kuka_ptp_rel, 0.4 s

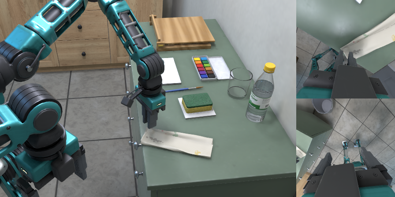R joints 109 3 -87 82 -71 97 -100, 405 63 1046, 0 0 -100, 0 -100 0, 94. L joints -2 118 -26 115 108 -55 84, 315 460 873, 0 0 -100, 94 -33 0, 18. Torso joints 144. Camera 754 -111 1571, -47 60 -64, 78 62 1

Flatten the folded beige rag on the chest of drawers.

R: PTP_REL {A1 0.05, A2 -0.07, A3 0.03, A4 -0.13, A5 0.04, A6 0.07, A7 -0.04}
L: PTP_REL {A1 13.50, A2 10.52, A3 -4.62, A4 9.53, A5 8.57, A6 -3.22, A7 -0.84}
L: GRIP(68.9)
